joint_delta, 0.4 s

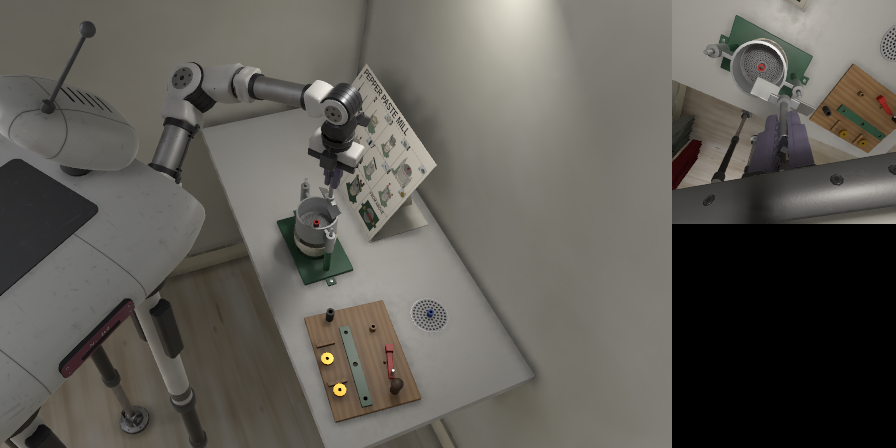R joints -24 114 68 103 61 104 89, 595 -244 323, 0 -1 -100, 6 -100 1, 9. Torso joints 586. Camera -199 -634 1304, 56 26 -79, 52 -85 9

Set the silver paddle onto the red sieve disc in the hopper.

R429425547581573456523491
